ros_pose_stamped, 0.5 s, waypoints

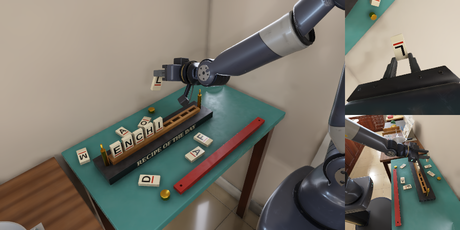R 623 69 251, 94 2 -35, 12 93 35, 33. Camera 83 506 626, 59 -52 -62, -68 -73 -3
pose: {position: {x: 0.6226, y: 0.0693, z: 0.2512}, orientation: {x: 0.150, y: 0.809, z: 0.115, w: 0.557}}
gripper: {position: 0.0327}

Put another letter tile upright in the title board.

pose: {position: {x: 0.5898, y: 0.0758, z: 0.1507}, orientation: {x: 0.019, y: 0.834, z: 0.000, w: 0.551}}
gripper: {position: 0.0217}
